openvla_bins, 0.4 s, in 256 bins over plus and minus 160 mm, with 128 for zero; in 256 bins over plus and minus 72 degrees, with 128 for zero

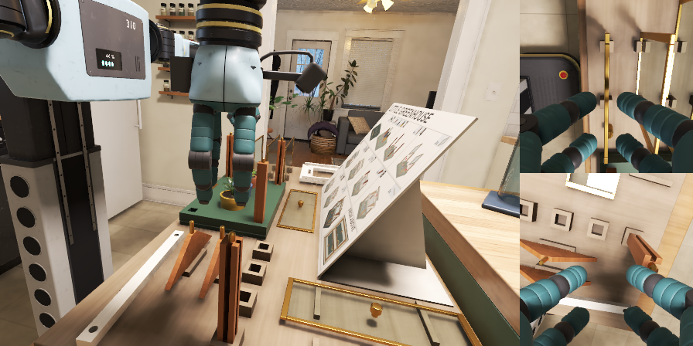R -37 10 296, -7 95 31, 3 32 -95, 28, tips 18 -22 131, 19 22 131, -19 22 131, -19 -22 131. L -53 -151 912, -4 96 29, 97 10 -21, 14, tips 19 15 131, 19 -15 131, -19 -15 131, -19 15 131. Base. Camera 295, 7 -95 -30

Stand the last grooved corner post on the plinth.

125 137 116 127 139 132 64 128 128 128 128 128 128 128 128 128 128 128 128 128 128 128 128 128 128 33 128 128 128 128 128 128 128 128 128 128 128 128 128 128 128
